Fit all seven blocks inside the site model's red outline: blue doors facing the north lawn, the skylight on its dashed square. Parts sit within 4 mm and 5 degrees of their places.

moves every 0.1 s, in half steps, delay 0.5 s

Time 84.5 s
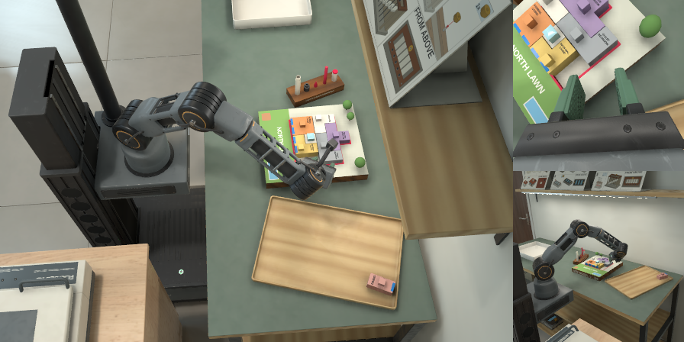C559 R541844456535567566588500453042e459766454

R536500427503536497500
R536498429502536499500
R536498427501538498500
R534500426501538496500
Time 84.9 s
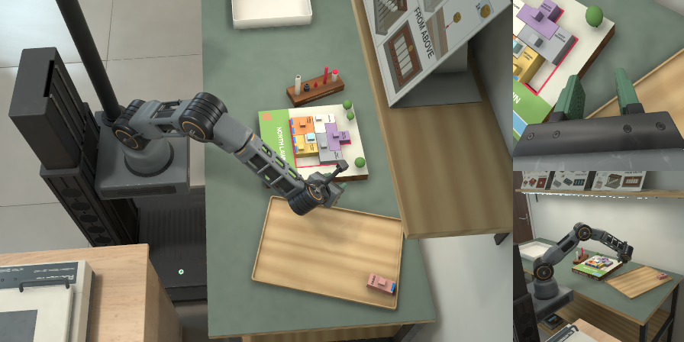C559 R550844438555563554570500428042e460770448

R534500426501536496500
R534500426499536496500
R534500426499538496500
R532500428499538496500
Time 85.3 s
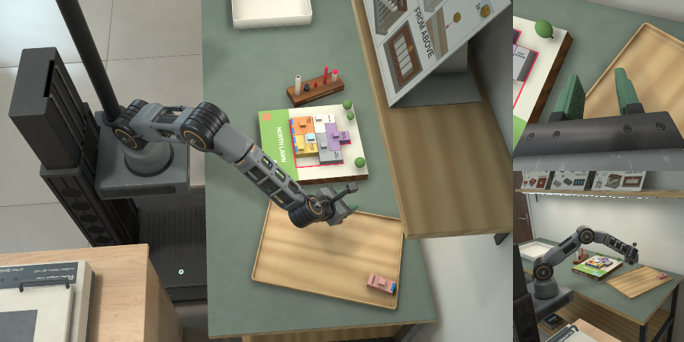C559 R557843424568561541552501414042e461774444

R532500428499538496500
R532502426497536495500
R532504426496536493500
R532508428497536489500
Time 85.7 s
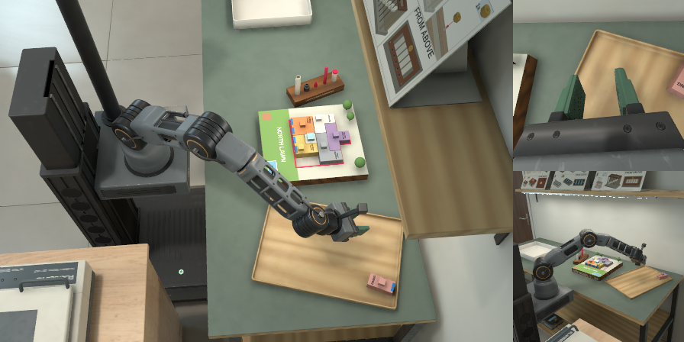C559 R564843408578559522527501404042e462779441

R530514434497534487500
R529520437495532486500
R524526450495528488500
R518532463496524491500
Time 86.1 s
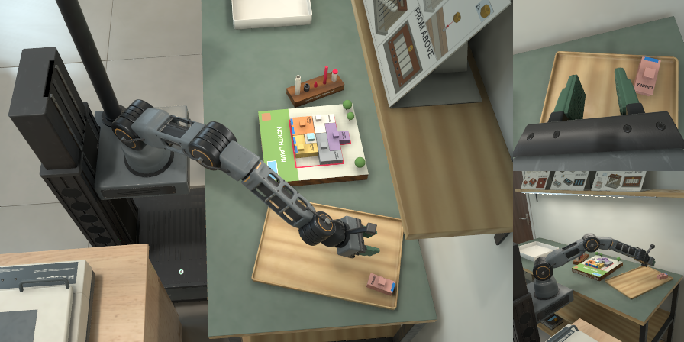C559 R572844390583556497496500400042e466789438

R512530480498516493500
R506524491499510496500
R503512497
R500504500500502500500
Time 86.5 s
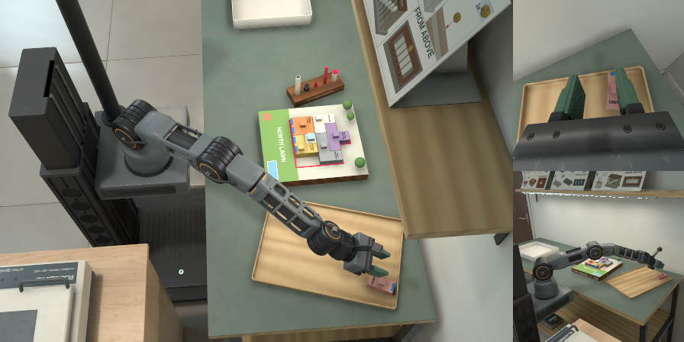C559 R577846377584549477474499403042e468800436

hold
hold
R500502500
R498504499
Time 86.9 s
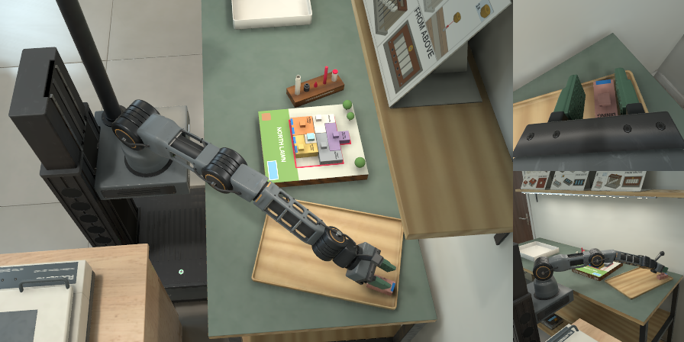C559 R580853372583544465462500408042e470812436

R496508499
R496512499
R498518499
R498520499
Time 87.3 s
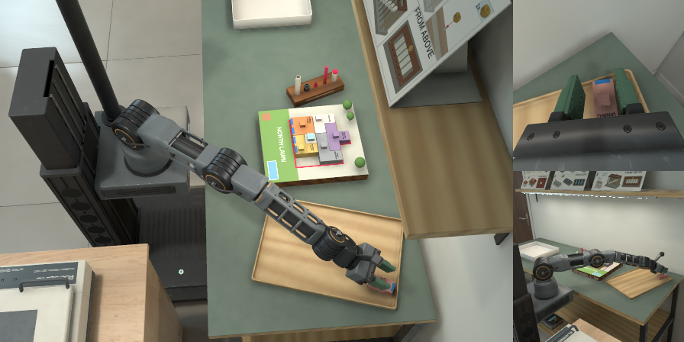C559 R580853372583544465461500408042e470812436

R498516499
R500510500
hold
hold
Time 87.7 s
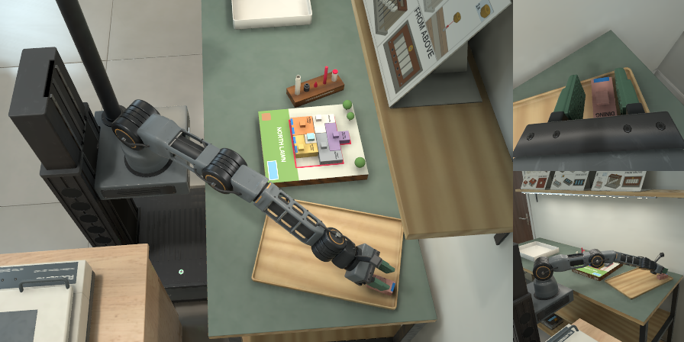C559 R579855372583544465461500408042e470812436

hold
R500500500501500498460
R500500500501500498460
R498500499500500500460
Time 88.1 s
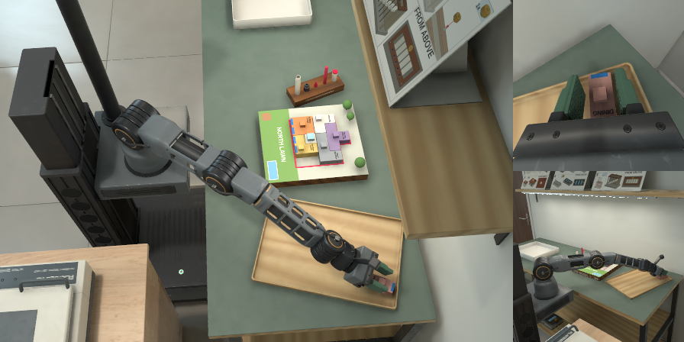C559 R579858371583544465461500408042e470814436

hold
R500500500500500500463
hold
hold
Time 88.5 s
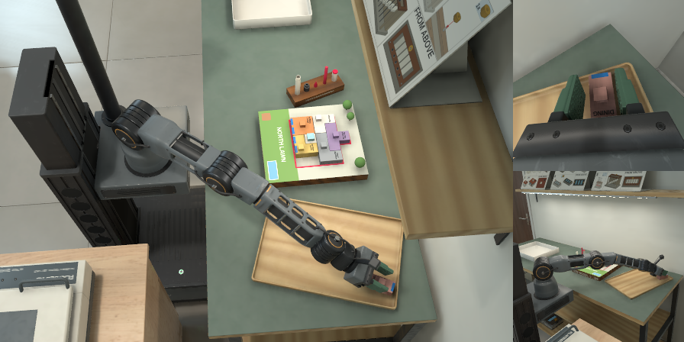C559 R579858372583544465461500408042e470814436

hold
hold
hold
R500488500
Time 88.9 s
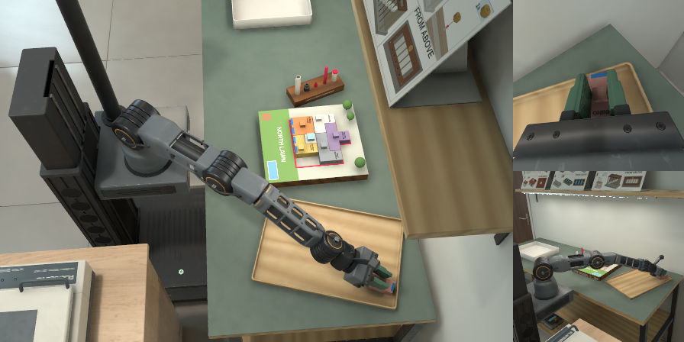C559 R579858371583544465461500408018e470814435

R500472500500502500500
R500454500498506499500
R497446503499512498500
R489450511501522498500
R480458521501532498500
